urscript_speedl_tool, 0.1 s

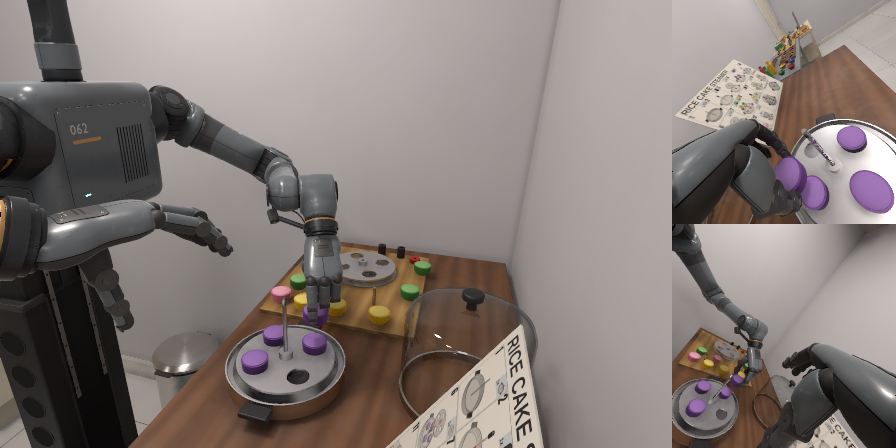R -183 212 391, 35 86 36, 60 -50 62, 96, tips 17 -13 122, 29 106 123, 6 107 125, -18 107 121. L -30 410 636, 0 100 0, -17 0 99, 27, tips 16 -15 123, 26 -73 125, 6 -45 64, -14 -42 56. Base. Camera 544, 0 35 94, 100 -1 0

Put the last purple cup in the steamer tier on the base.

speedl(in_tool([0.000, 0.000, 0.000, 0.00, 0.00, 0.00]), a=5) # right
rq_move(0) # right
set_thumb([0.000, 0.000, 0.000]) # right
set_index([0.000, 0.000, 0.000]) # right
set_middle([0.000, 0.000, 0.000]) # right
set_ring([0.000, 0.000, 0.000]) # right
speedl(in_tool([0.090, -0.180, -0.020, 0.04, 0.01, 0.34]), a=5) # left
rq_move(223) # left
set_thumb([0.000, 0.000, 0.000]) # left
set_index([0.000, 0.000, 0.000]) # left
set_middle([0.000, 0.000, 0.000]) # left
set_ring([0.000, 0.000, 0.000]) # left
set_base([0.000, 0.000, 0.00])
